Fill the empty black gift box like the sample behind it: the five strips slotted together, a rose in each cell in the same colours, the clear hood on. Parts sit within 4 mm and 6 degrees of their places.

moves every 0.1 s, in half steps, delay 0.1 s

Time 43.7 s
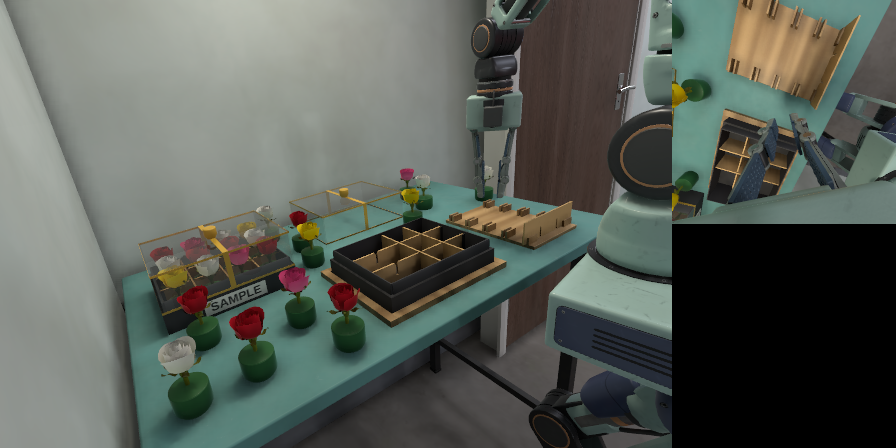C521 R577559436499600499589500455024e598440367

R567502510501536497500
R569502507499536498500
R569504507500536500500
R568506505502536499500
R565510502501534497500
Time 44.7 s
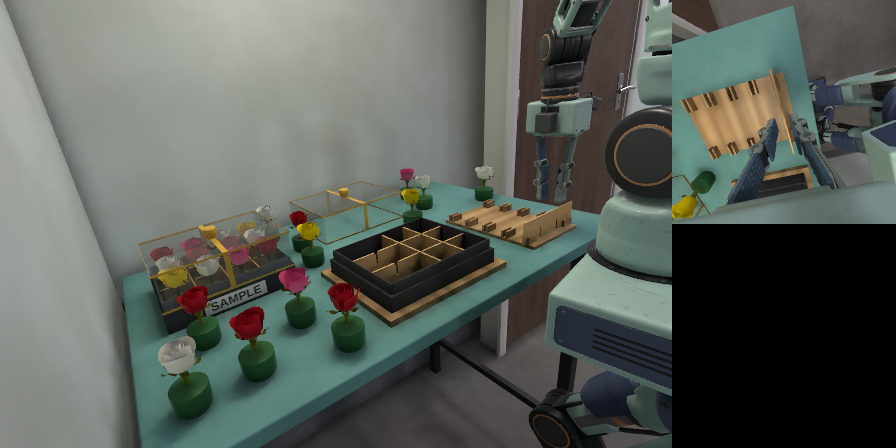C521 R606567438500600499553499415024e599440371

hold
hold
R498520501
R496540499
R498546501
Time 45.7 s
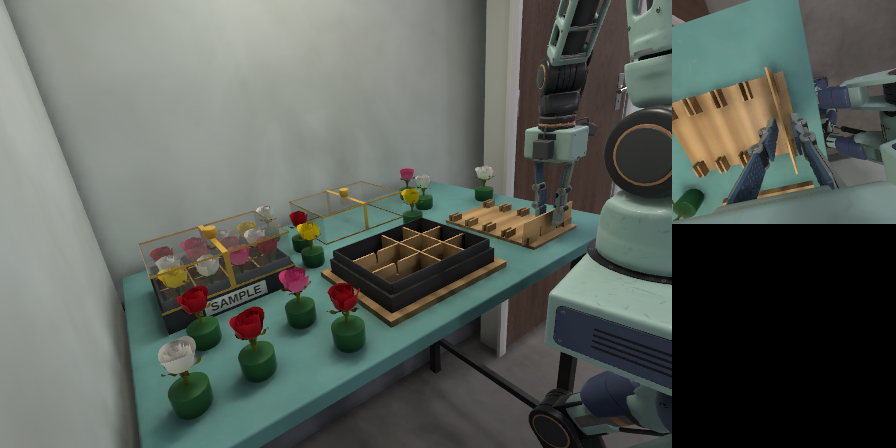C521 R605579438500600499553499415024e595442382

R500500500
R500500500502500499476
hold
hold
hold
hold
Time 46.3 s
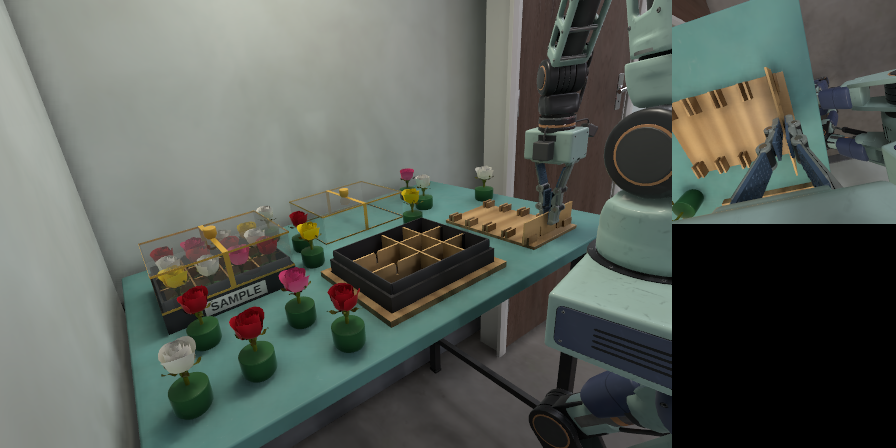C521 R605579438501600500553500415002e595442382

hold
hold
hold
R500480500
R498456501
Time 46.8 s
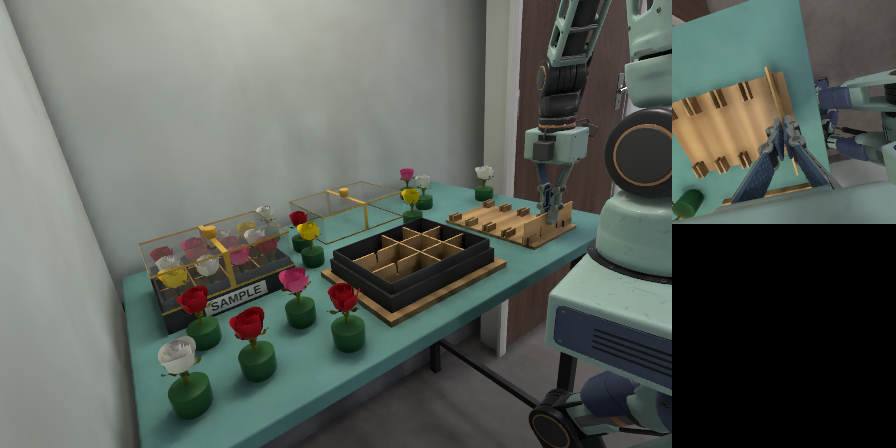C521 R605577438501600500553500415002e596441381

R492436501501498502500
R483428500498492501500
R458444501498482501500
R434464501498470501500
R423484498498464501500
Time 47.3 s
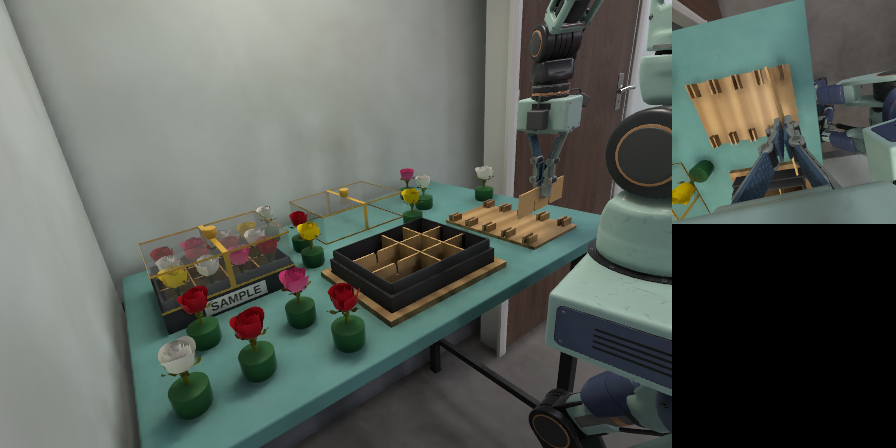C521 R597562438500600500564500423002e599440368

R420492495498464501500
R418496491498464501500
R420496491499464503500
R421496488499464503500
R418494485499462503500
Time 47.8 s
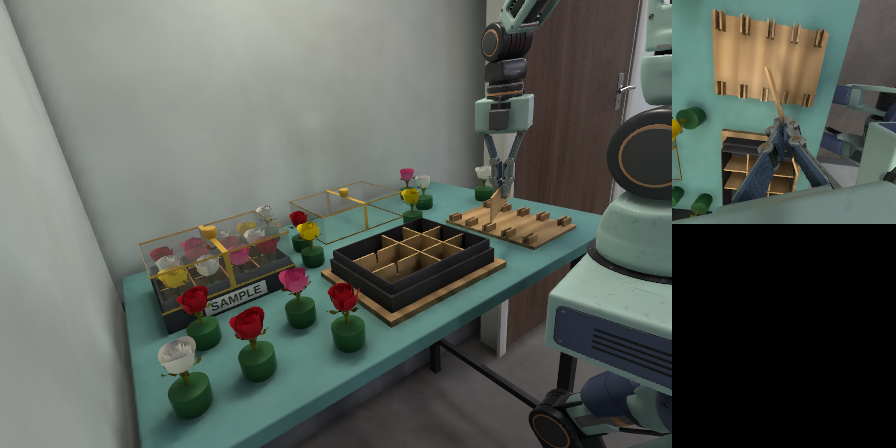C521 R575560436501600499586499449002e596440369

R419494483498464501500
R423494481498464501500
R422496479499464503500
R423496475499464503500
R426494472499464503500
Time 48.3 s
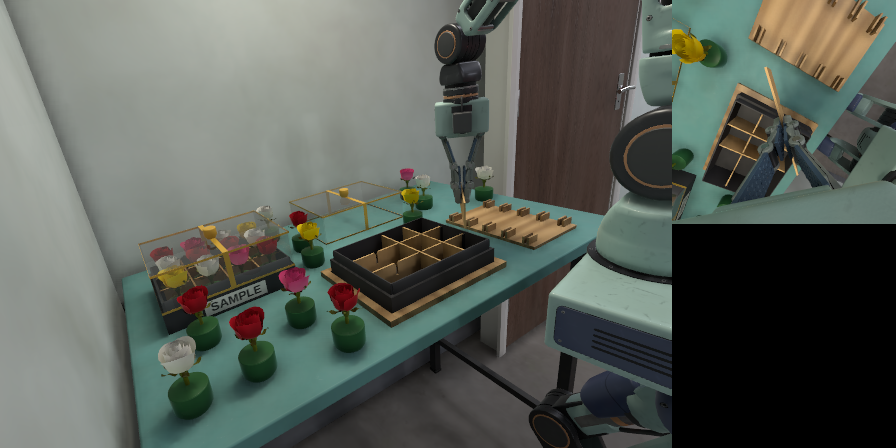C521 R554559431501600498598498482002e592440371

R425494470498462501500
R424494468498462501500
R428496465498464501500
R430494460499464503500
R432494459499464503500
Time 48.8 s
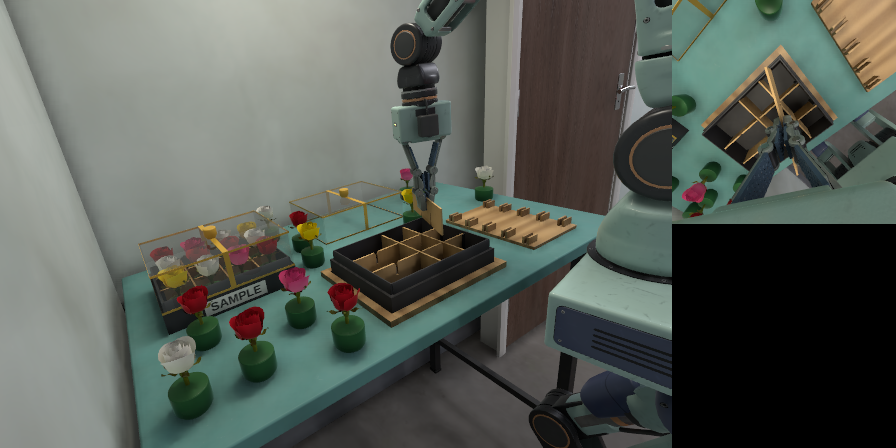C521 R533557422502600498599499517002e586441373

R433496456498464501500
R434496454498464501500
R441504454498466501500
R445510454499468503500
R461524468499478503500
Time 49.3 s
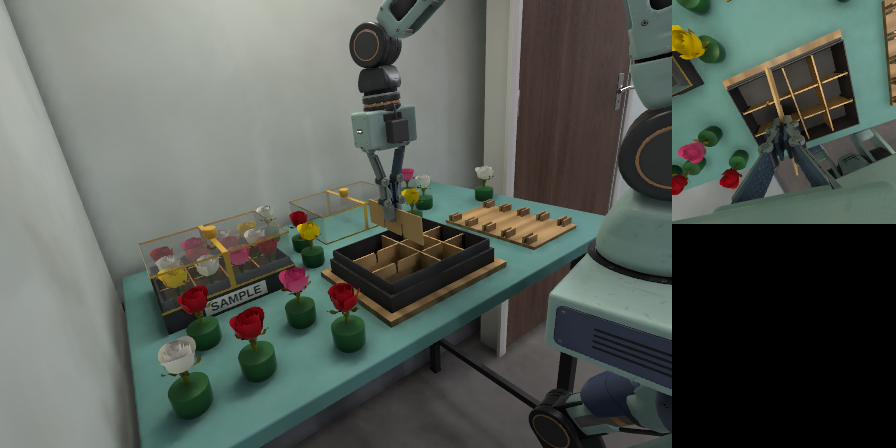C521 R516558410503600497588499548002e579443375

R481530482498488501500
R493522492
hold
hold
R501500502
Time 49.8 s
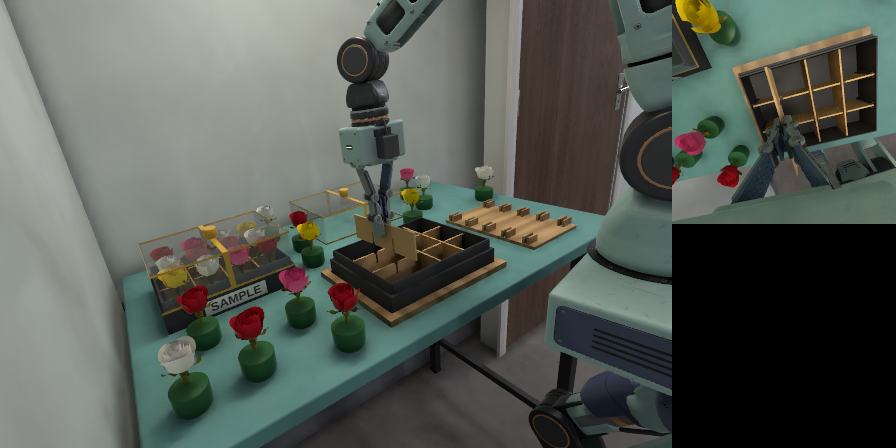C521 R513562407503600497585500553002e576443377

hold
hold
hold
R501500502
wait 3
R502510499
R501520497
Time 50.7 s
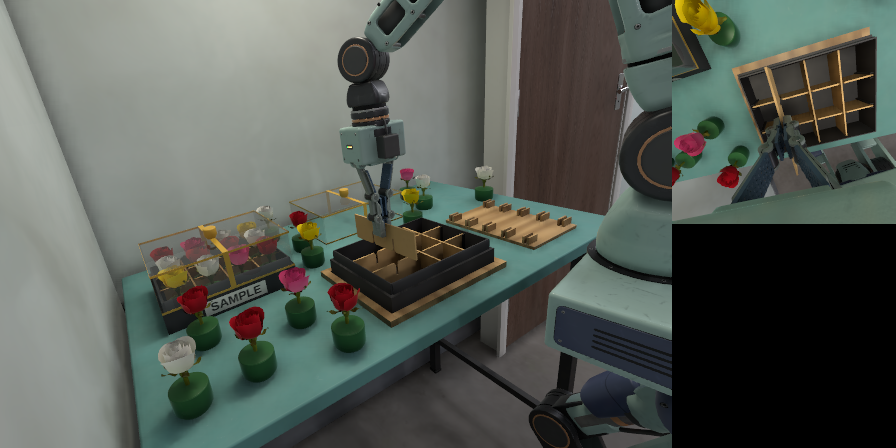C521 R514563408503600497585500553002e576444377

R501520497
R500514500
R501510502
R499508503
R500510500503500501500
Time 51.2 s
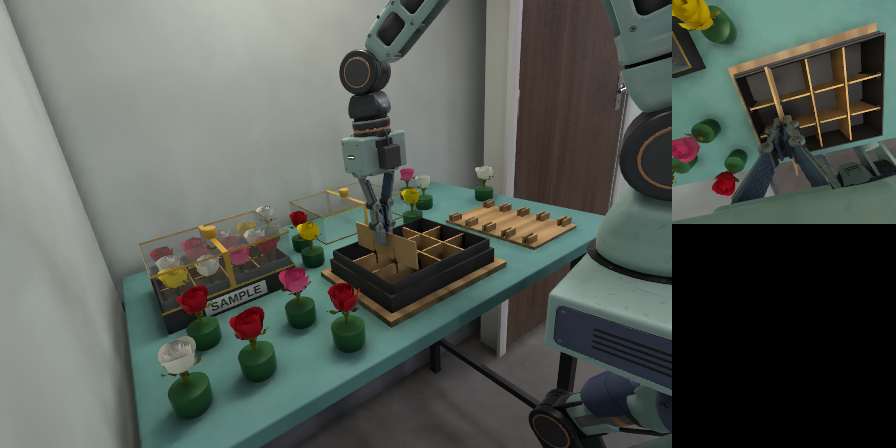C521 R514567408503600497585500553002e574444378

R501514497506500504500
R503520497506500504500
R501522497504500505500
R499530498
R500534500
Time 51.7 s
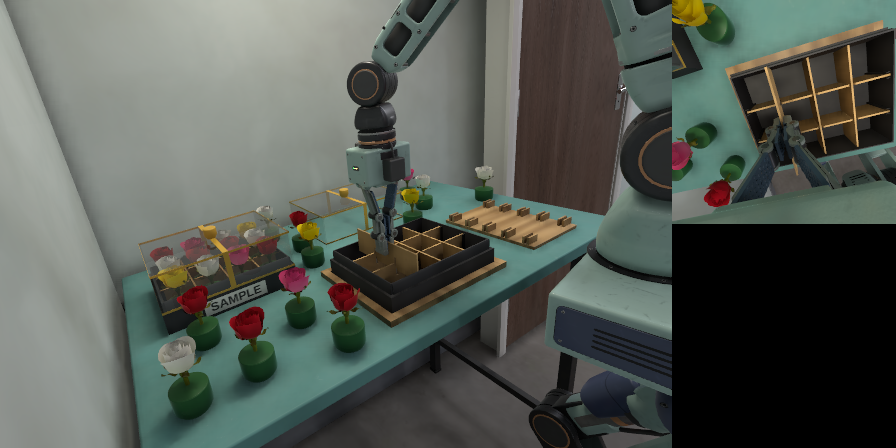C521 R514572407499600500585500553002e573445378

R500534500e483508519
R500528500e485508518
R500522500e487506511
R500516500502500499518e491506505
R500508500
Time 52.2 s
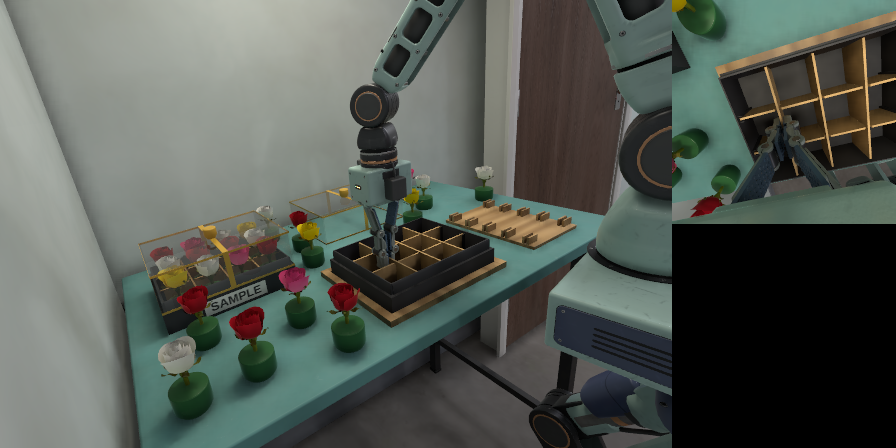C521 R514580407500600501585500553004e569447382

R502502499500500500500
hold
hold
hold
hold
R500482500500500500540
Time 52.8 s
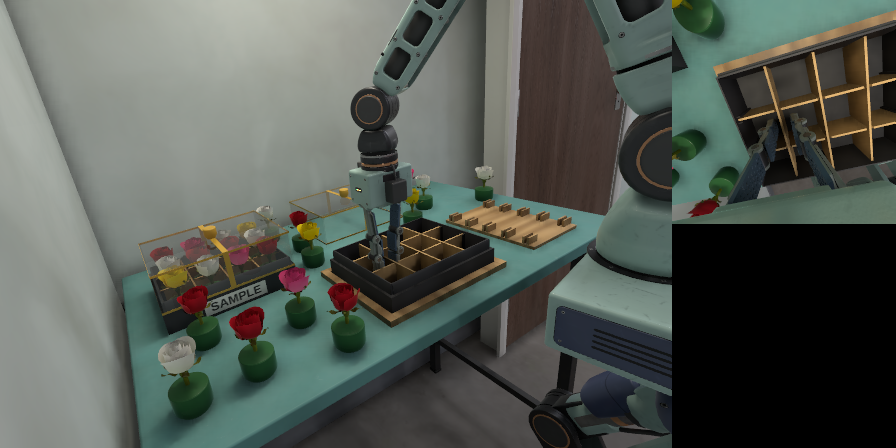C521 R514580407500600501585500553024e570447382

R500460500
R498432501
R493414505500496500500
R476416515500486500500
R459430528499476498500
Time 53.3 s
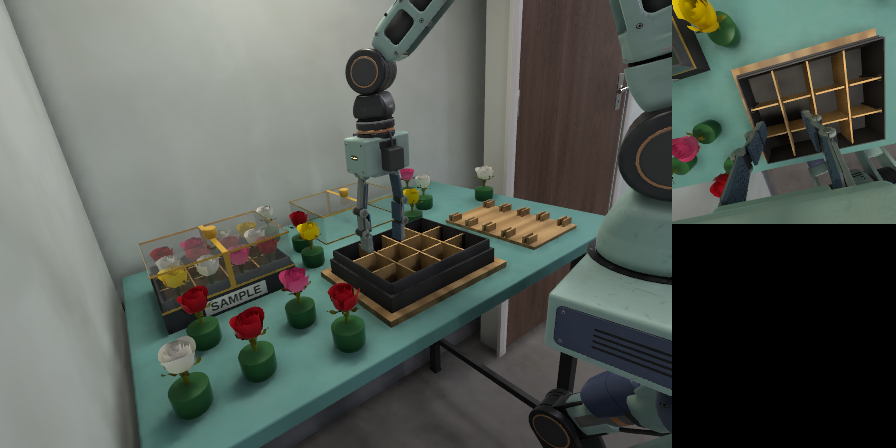C521 R512562409499600501582500557064e578443376

R446450539499470498500
R441468543500466500500
R439482542500466500500
R439486542500466500500
R439490542500466500500
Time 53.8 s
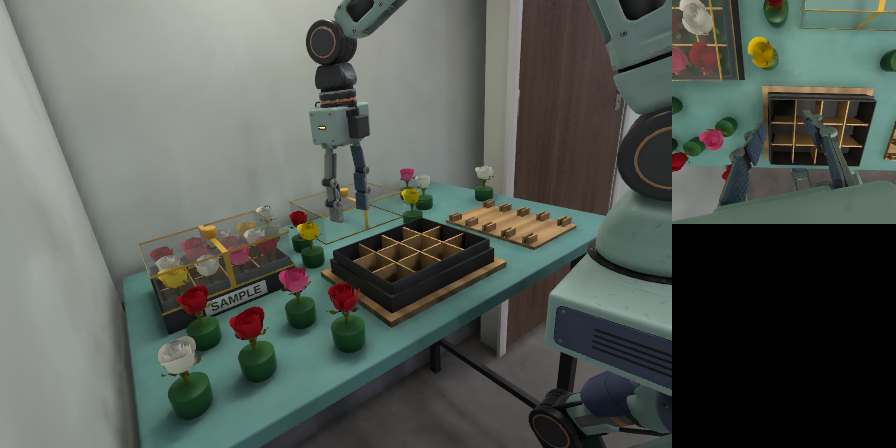C521 R497553419500600500561500579064e569448385

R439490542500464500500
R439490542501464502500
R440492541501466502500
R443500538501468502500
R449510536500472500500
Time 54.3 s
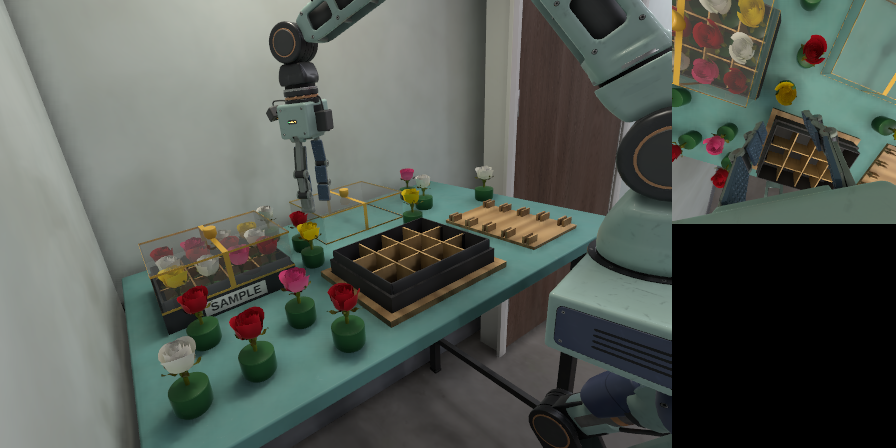C521 R480551431500600500533500595064e557457396

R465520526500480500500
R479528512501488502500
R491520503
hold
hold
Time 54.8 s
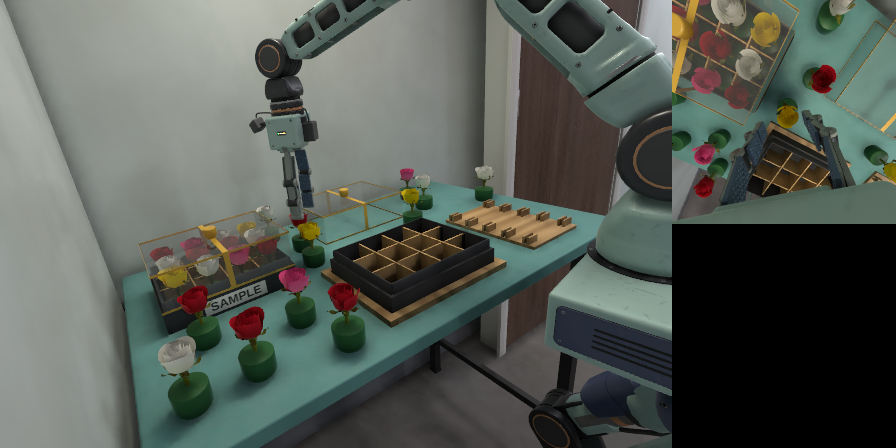C521 R475555435500600500522500597064e552462400

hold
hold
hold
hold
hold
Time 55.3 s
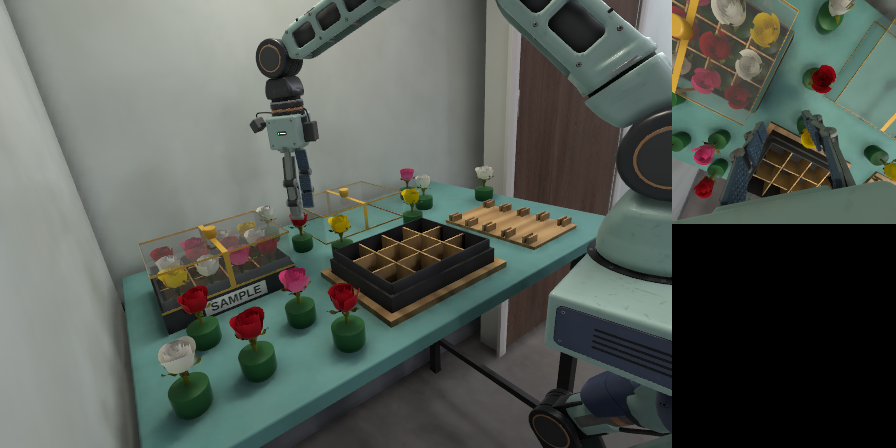C521 R475555435500600500523500597064e552462399

R513496506
R528490511
R548482521
R560482525
R563488528
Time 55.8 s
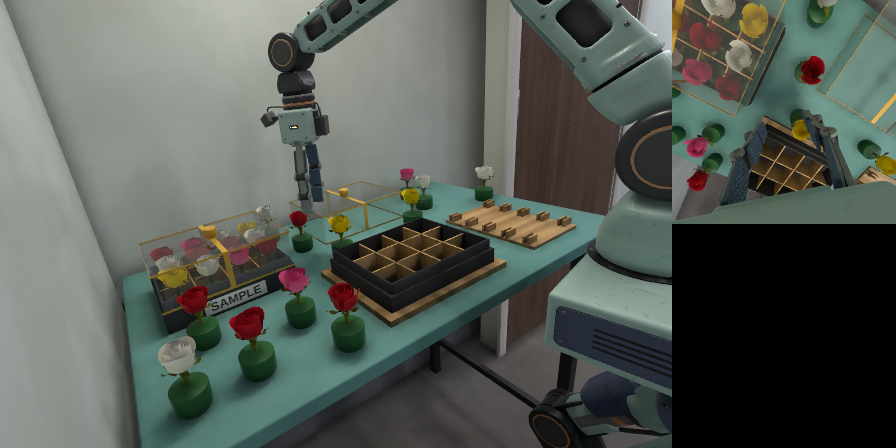C521 R484552438500600500523500597064e559458399

R558500524
R537514514
R517522506
R505516502
R503506501
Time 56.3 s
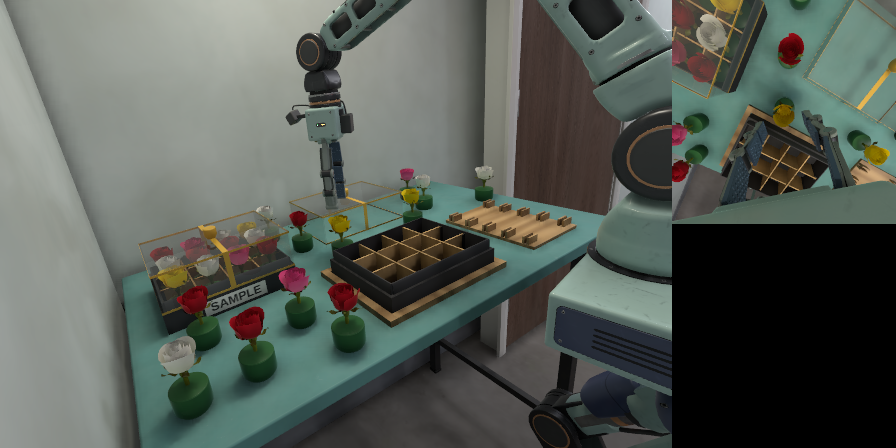C521 R493555442500600500523500597064e563455399

R500500500
hold
hold
hold
R500520500
R502542499
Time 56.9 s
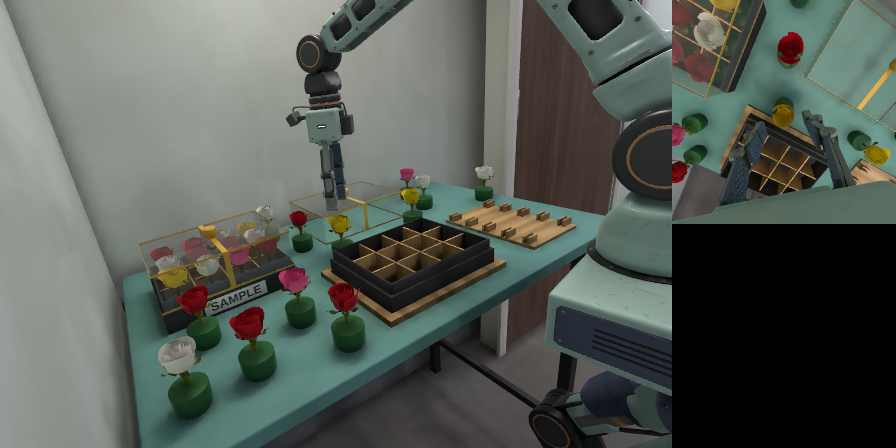C521 R493555442500600500523500597064e563456399

R502558499
R499560498
R499550498
R500534500
R500516500
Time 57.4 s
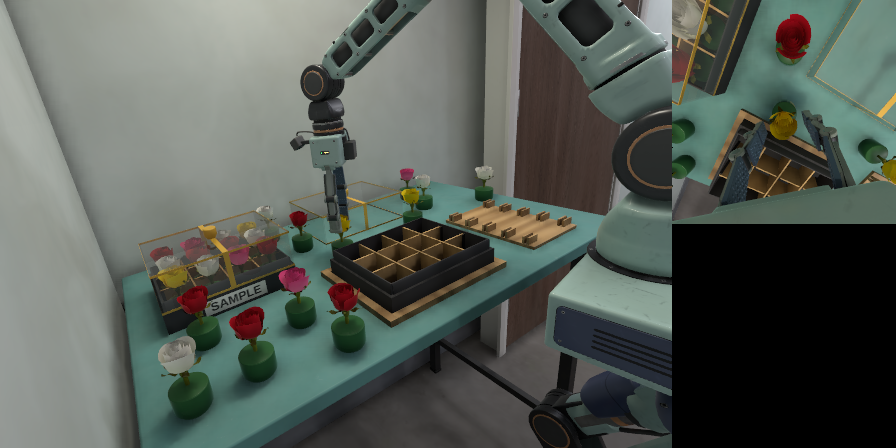C521 R493569441500600500523500597064e560459402

R500506500
hold
R502500499500500500472
hold
hold
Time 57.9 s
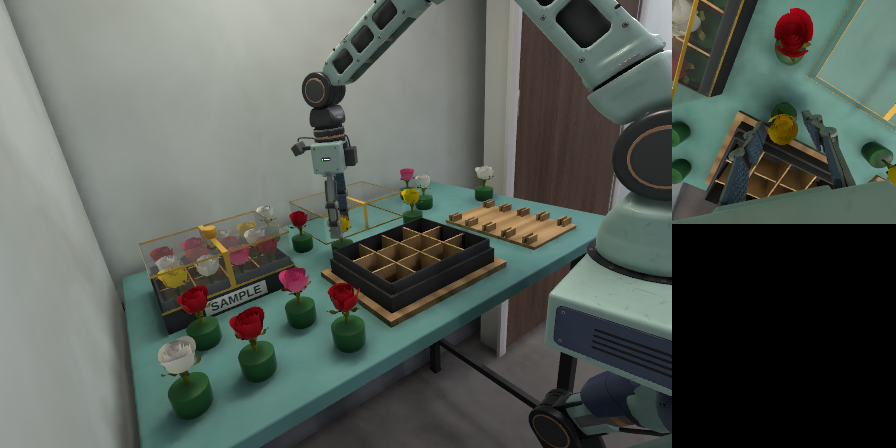C521 R493571441500600500523500597060e559459402

hold
hold
hold
hold
hold
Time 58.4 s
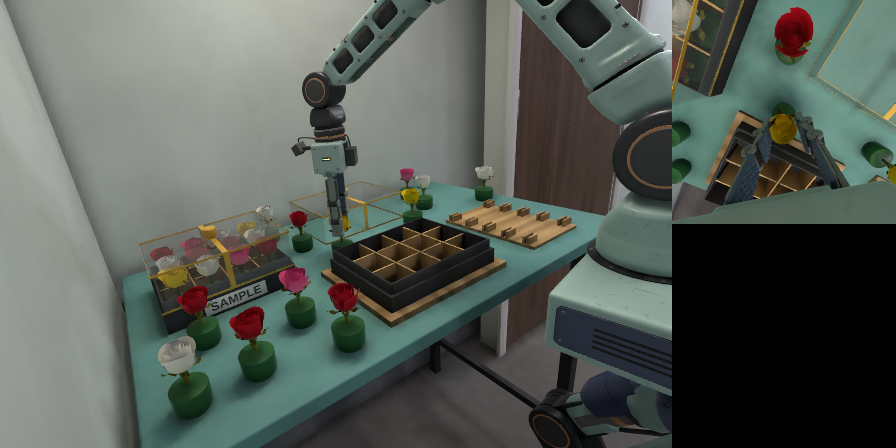C521 R493571441500600500523500597038e559459402

hold
R500482500
R500462500
R502436495
R506420483
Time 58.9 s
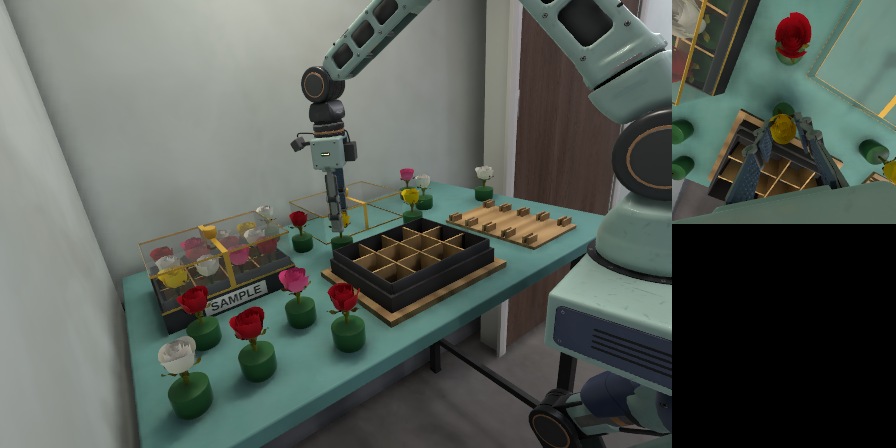C521 R493565441500600500523500597037e562457400

R517420460
R529432438
R535450421
R538466412
R541480408
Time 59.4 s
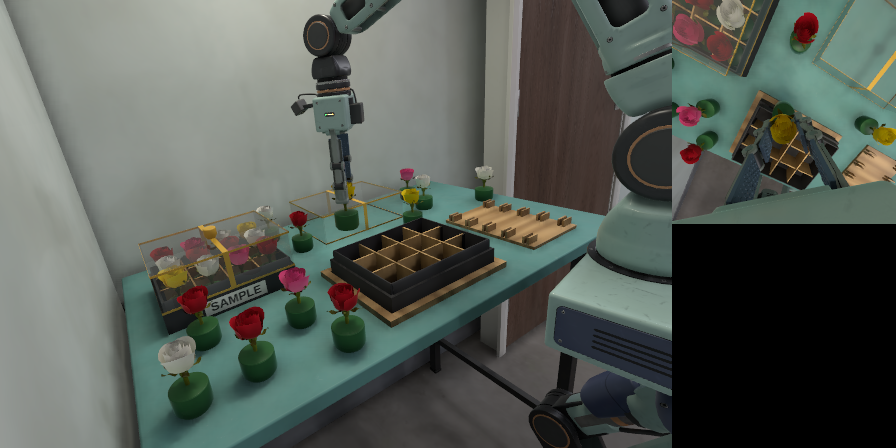C521 R500548426499600500523500597037e574446385

R543488408
R542492406
R542496406
R540504411
R533512422
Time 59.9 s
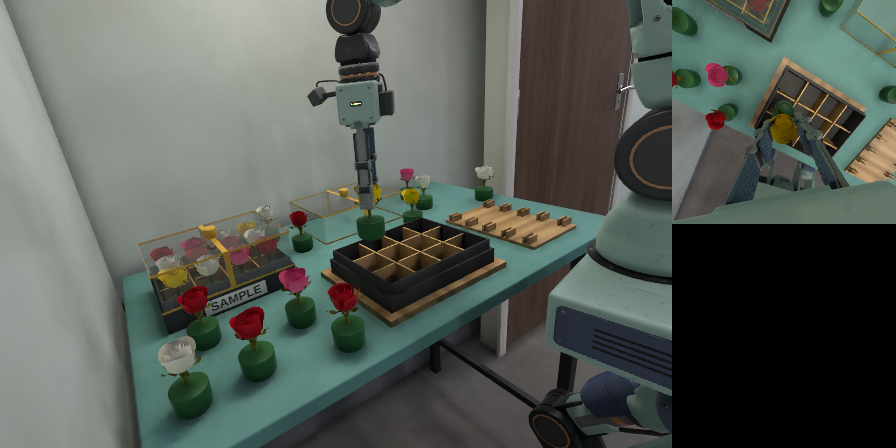C521 R511545400499600500523500597037e587440368

R522522449
R512530474
R505522492
hold
hold
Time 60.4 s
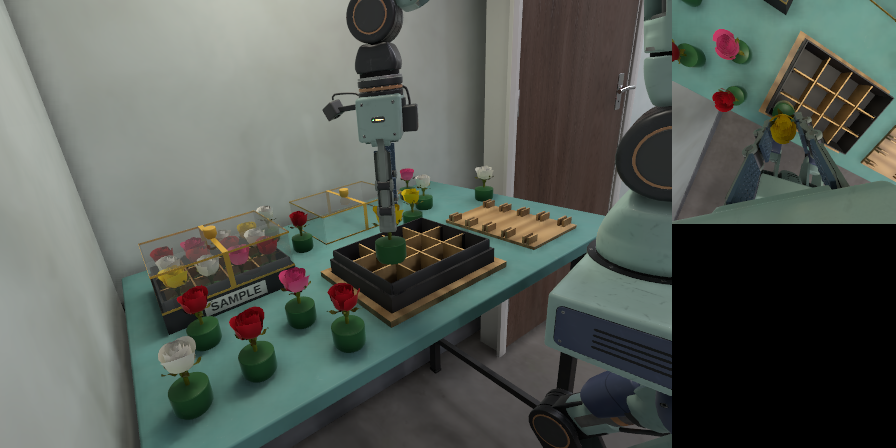C521 R516551391500600500523500597037e589440366

hold
R500520500
R503540501
R503552501
R502554499
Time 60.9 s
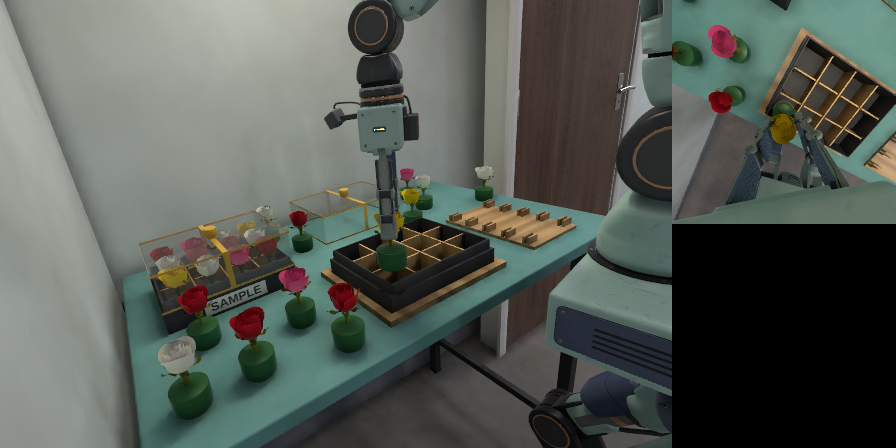C521 R516556391500600500523500597037e586441369

R502554499
R500548500
R500536500
R499524498
R500512500
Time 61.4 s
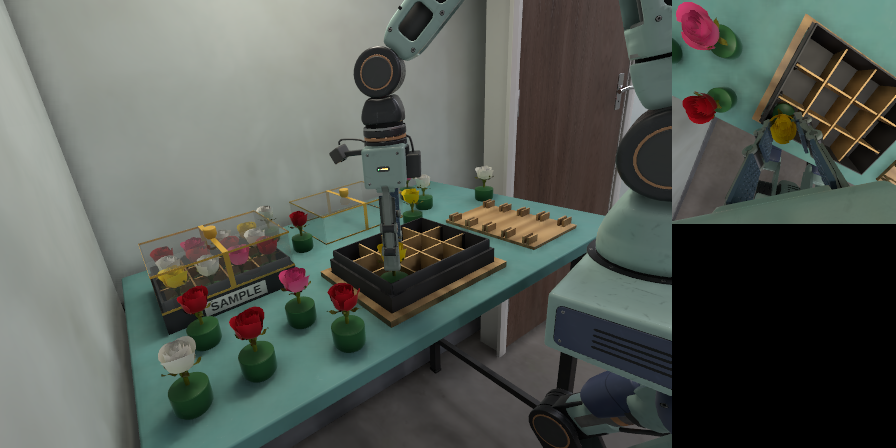C521 R516569391500600500523500597037e580442374

R500504500500500500527
hold
hold
hold
hold
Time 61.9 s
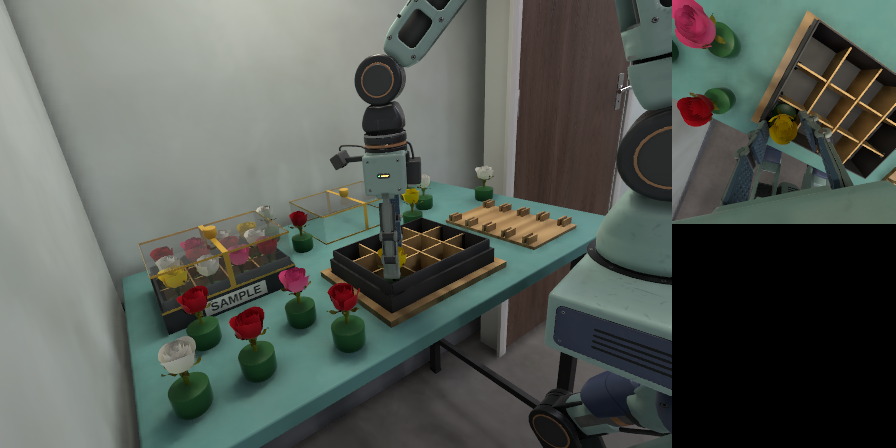C521 R516570391500600500523500597064e579442374

hold
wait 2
R500480500
R500456500
R497428499
R494414494
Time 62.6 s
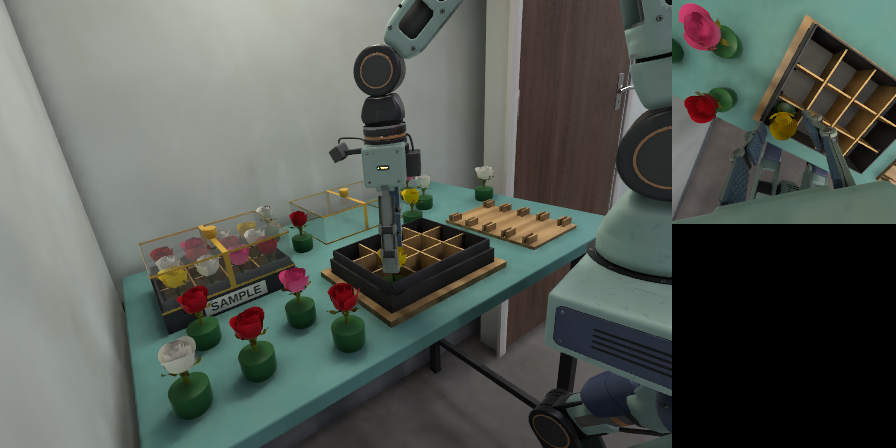C521 R516564391500600500523500597064e584441370

R477420472
R456440450
R441470432
R436494423
R433512422
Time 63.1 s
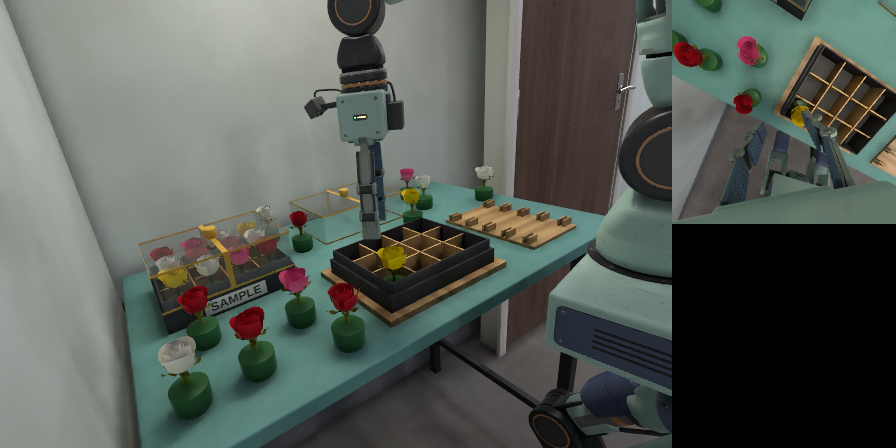C521 R506548379500600500523500597064e582441368

R441524430
R462534454
R481534477
R493522492
hold
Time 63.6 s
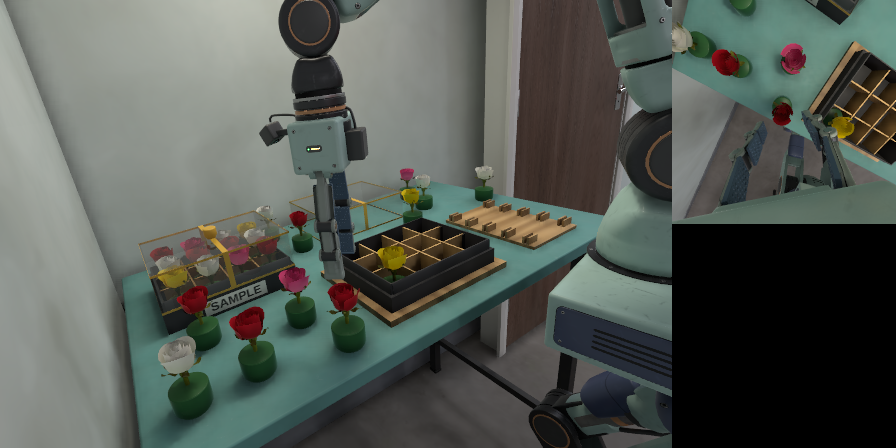C521 R494555367500600500523500597064e571444372

hold
hold
R502520499
R504542499
R502558499
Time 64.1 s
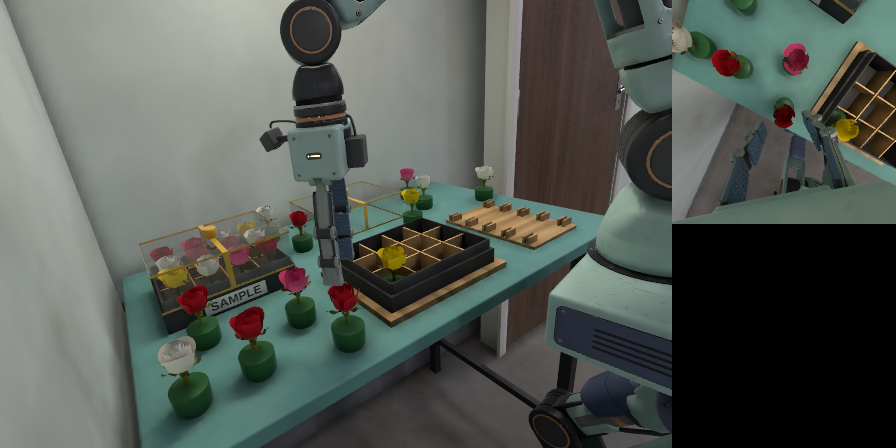C521 R495558366500600500523500597064e570445373

R502558499
R502550499
R500532500
R500516500
hold
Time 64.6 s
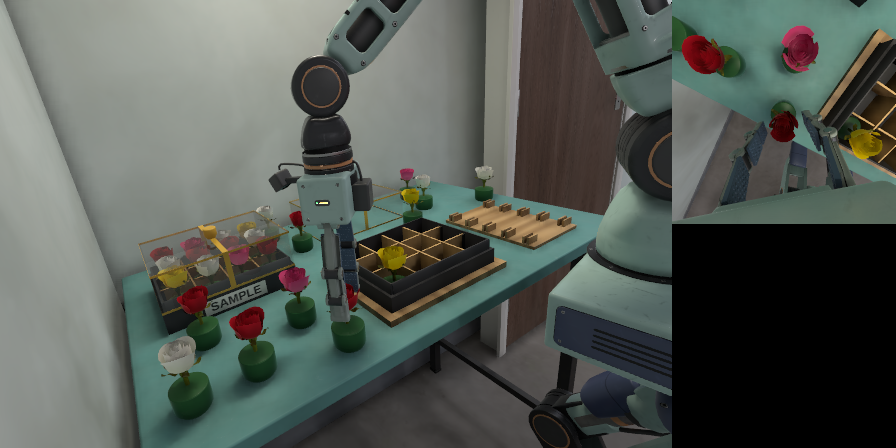C521 R495571366500600500523500597064e564448375

R500500500
R500500500500500500473
hold
hold
hold
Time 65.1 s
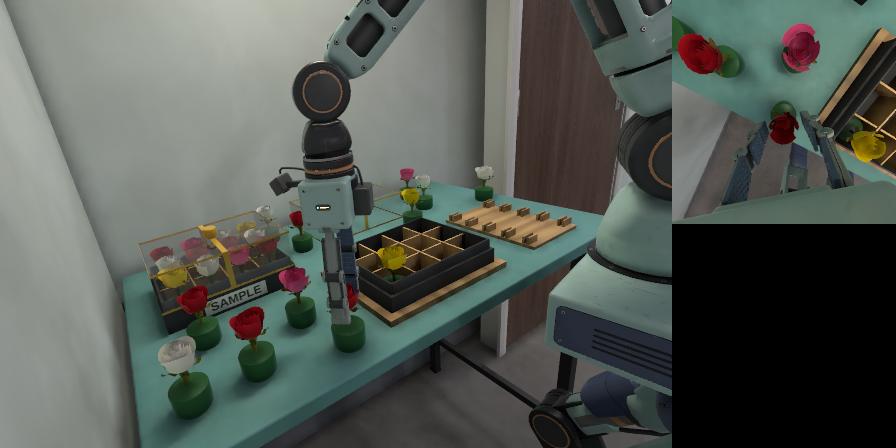C521 R495571366500600500523500597046e564448375

hold
hold
R500498500500500500496
hold
hold
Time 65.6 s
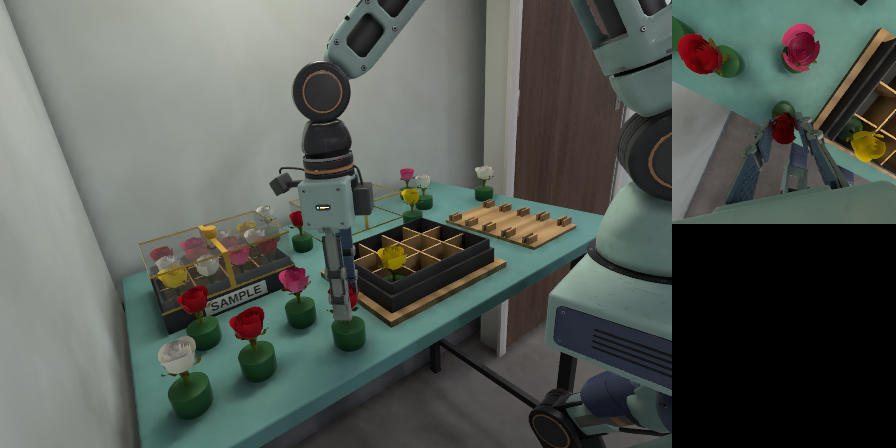C521 R495571366500600500523500597038e564448375

R500500500500500500496
R500500500500500500490
R500500500500500500510
hold
hold
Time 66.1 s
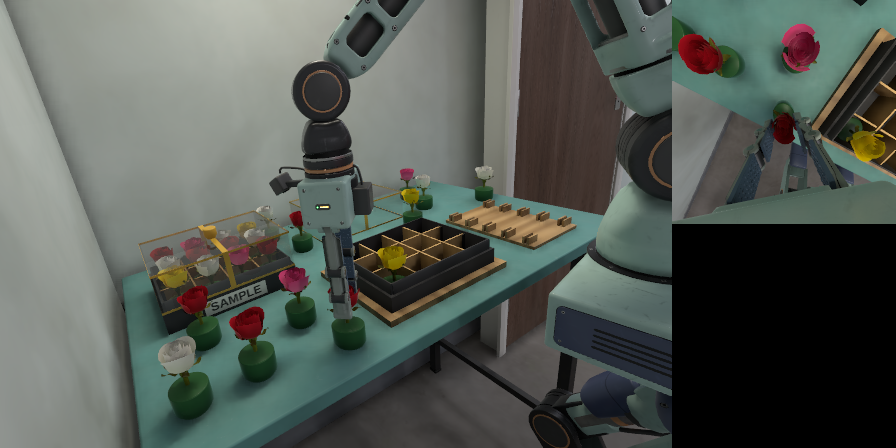C521 R495571366500600500523500597036e564448375

R500500500500500500497
hold
hold
R500500500500500500497
hold
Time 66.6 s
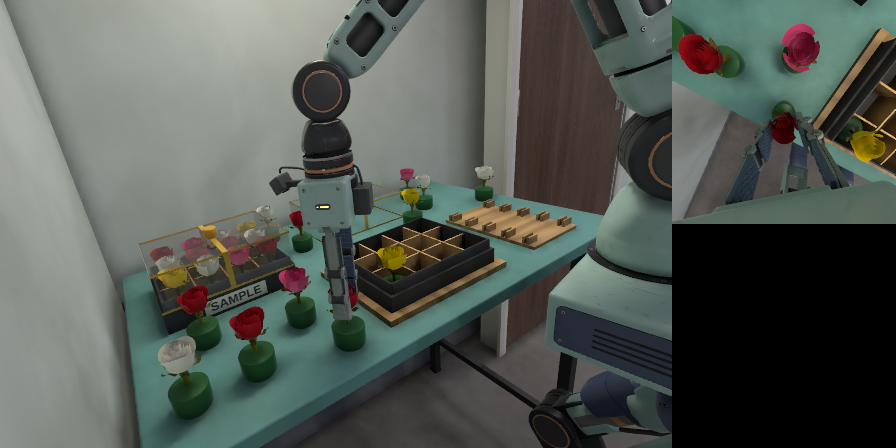C521 R495571366500600500523500597038e564448375

hold
hold
hold
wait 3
Re498502513
Re498504529
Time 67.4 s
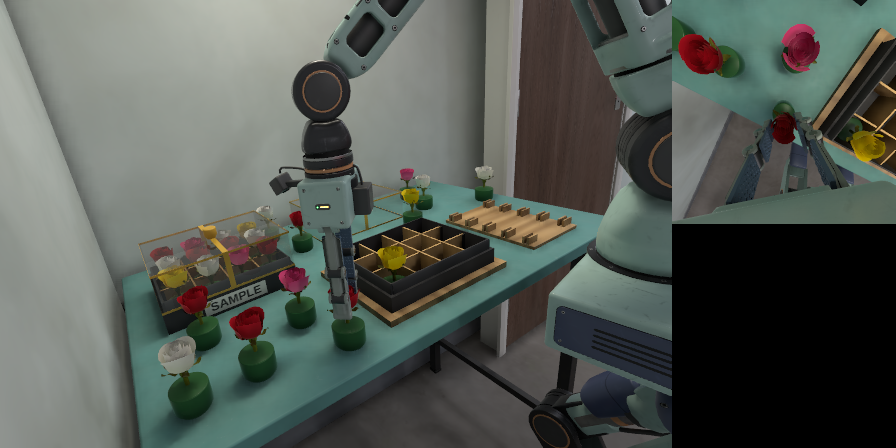C521 R495571366500600500523500597036e564448376

Re498508537
Re499510539
Re498512541
Re497512544
Re497516546
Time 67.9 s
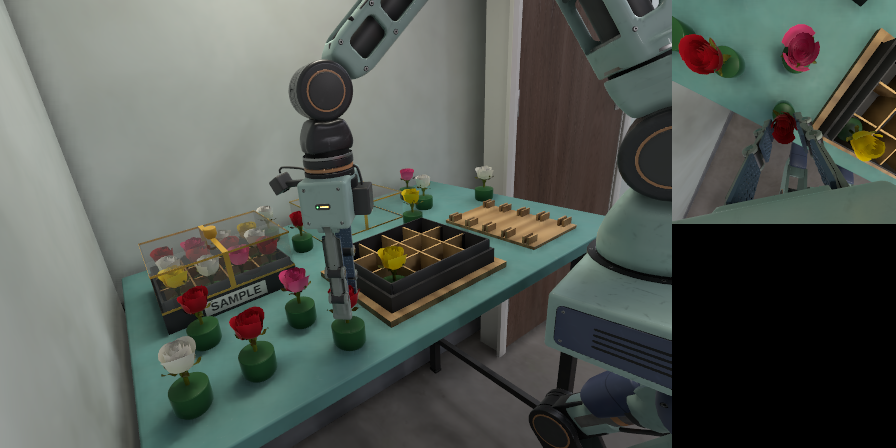C521 R495571366500600501523500597036e563450386

Re497520550
Re496522553
R499498498497500499500e495526555
R501496497e496528553
R500482500e506514534
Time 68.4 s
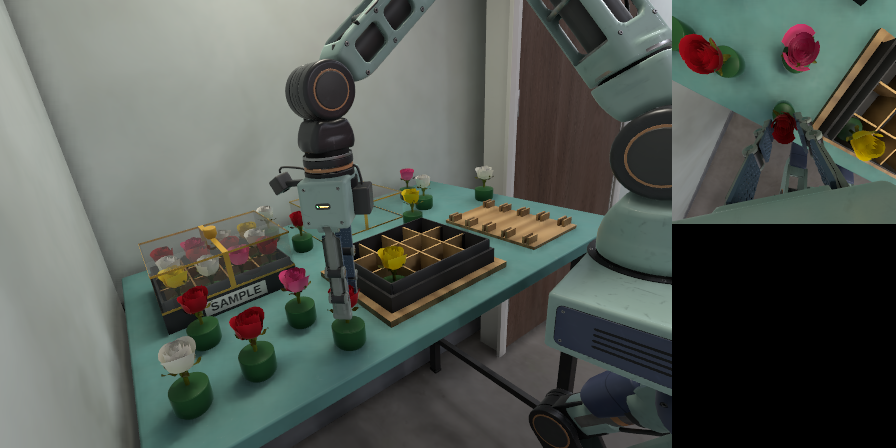C521 R495571366500600500523500597036e562457400

R500464500e516496509
R503436501e533480492
R506414504e546472485
R519406517e562468484
R535410532500500500500e576472492
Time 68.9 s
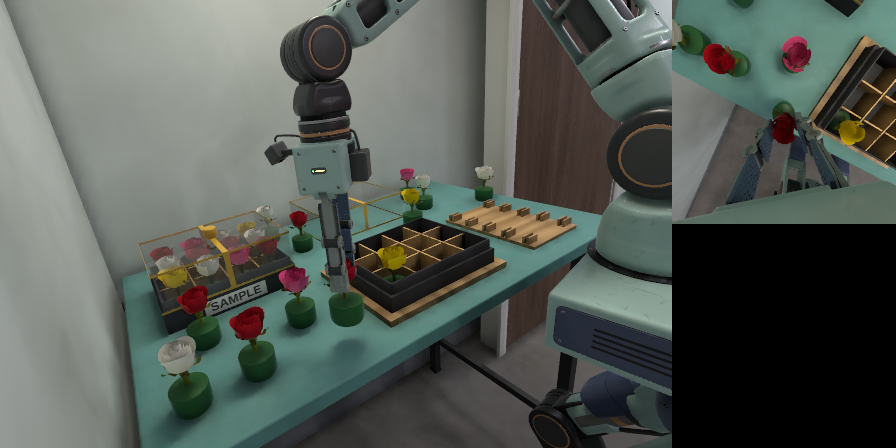C521 R496555367500600500522500597036e573451399

R553428547e587478500
R569448560500500500500e596484506
R578468567e598494518
R584484572
R584496572e595514527
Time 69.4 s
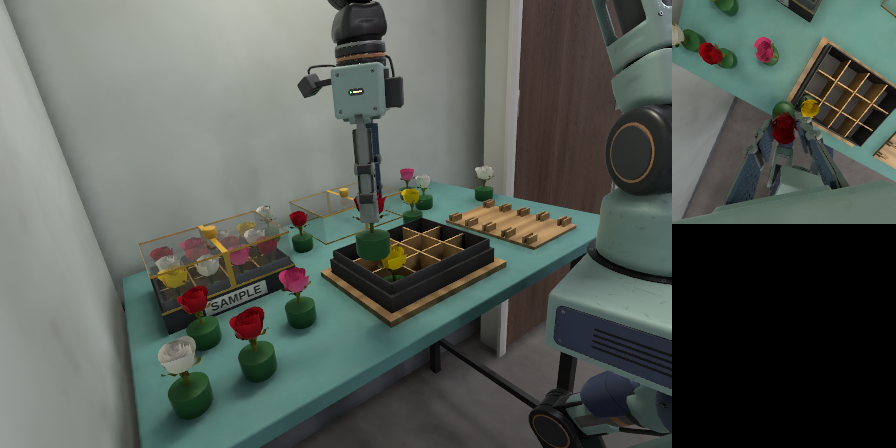C521 R512540381499600500523501597036e599449402

R585502571
R583508570
R583512570502500499500
R584514572
R582512568
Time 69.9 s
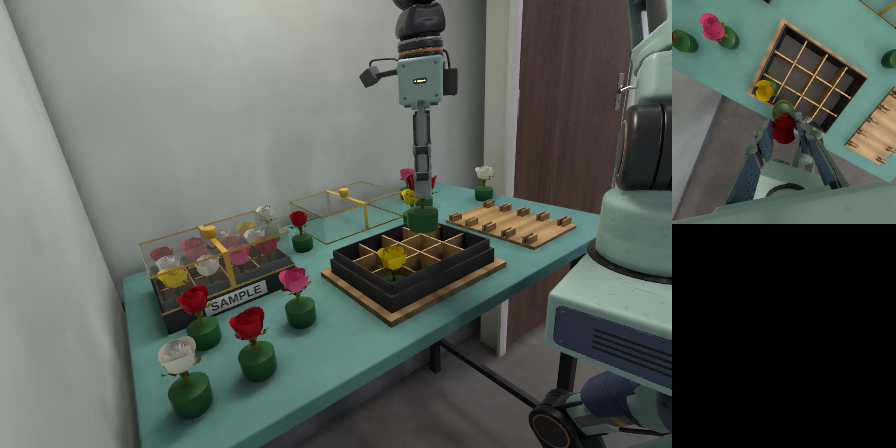C521 R535541400499600500523501597036e625458410

R580520569
R571528561
R550536544
R525536523
R509526507
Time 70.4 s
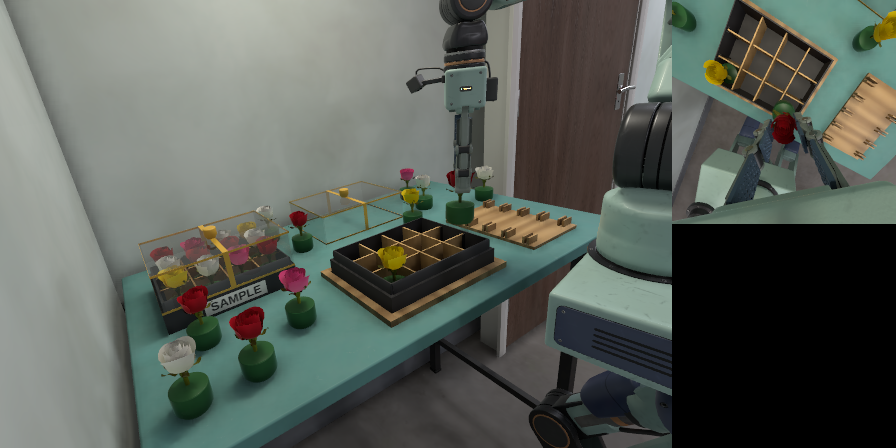C521 R553548414499600499523501597036e641467411

hold
hold
hold
R506518498
R509538497
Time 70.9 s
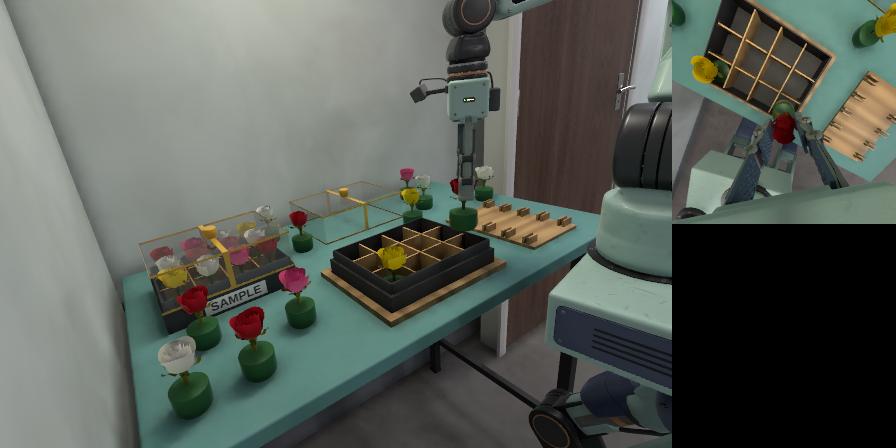C521 R554551415500600500523500597036e641467411

R506552498
R502556499
R500554500
R500546500
R499536498
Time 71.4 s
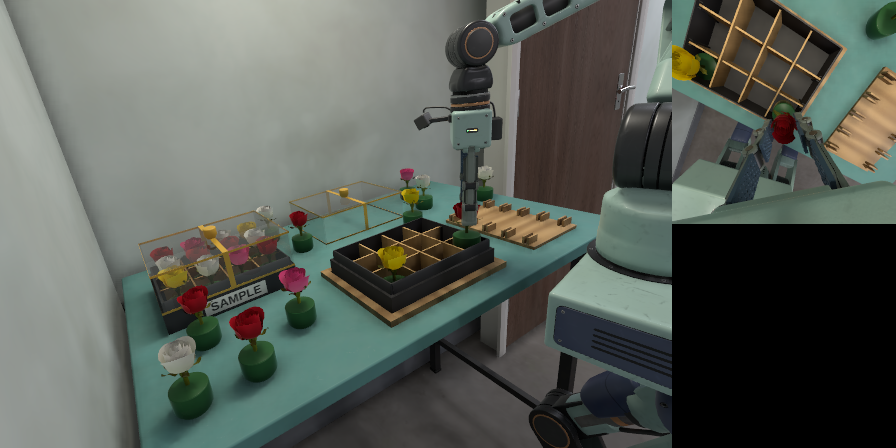C521 R555565414500600500523500597036e638468414

R499526498
R500514500e495504508
R500504500500500500528e500504506
Re501502502
R500498500
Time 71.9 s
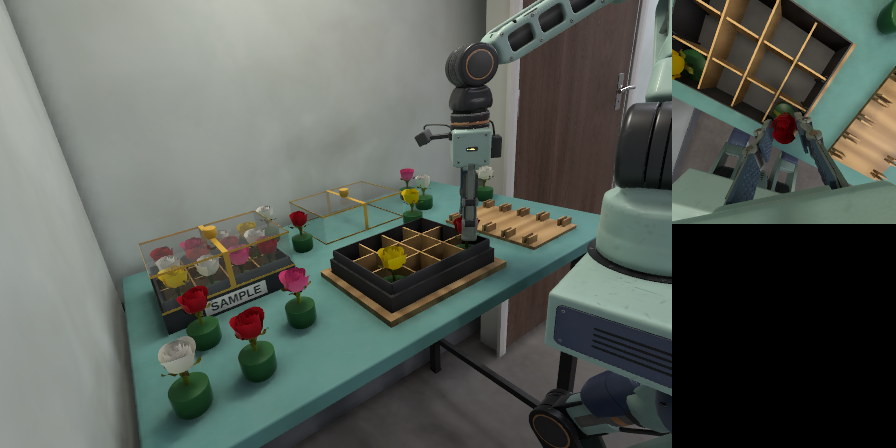C521 R555570414500600500522500597043e637468416

hold
hold
hold
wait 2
R500482500
R500458500
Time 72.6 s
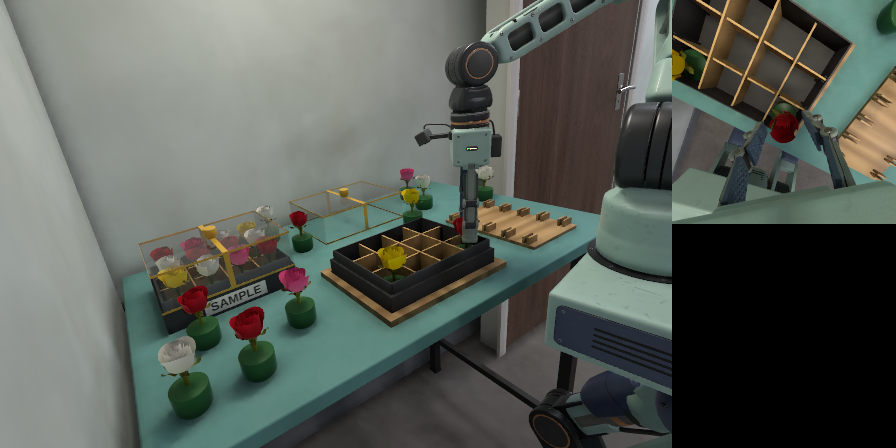C521 R555569414500600500522500597064e638468415

R500432500
R493416498
R470420488
R444436476
R422460467e421466510
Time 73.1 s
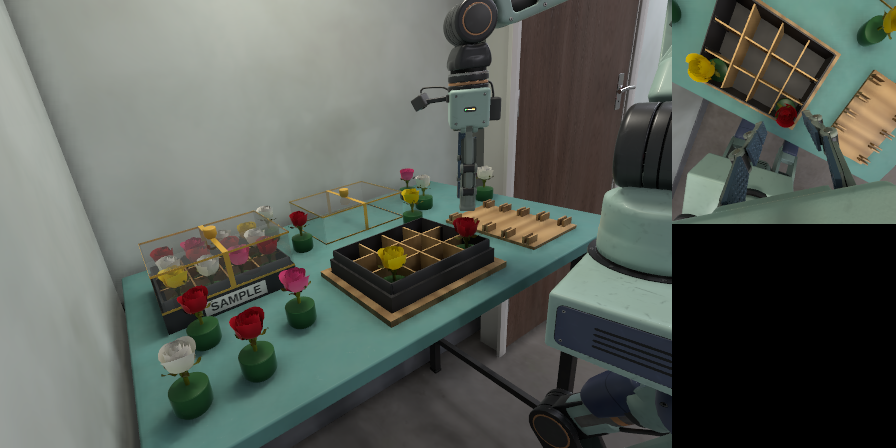C521 R551550413500600500523500597064e636464411

R410482463
R405498460
R405502460
R403504461
R405504462e401488496
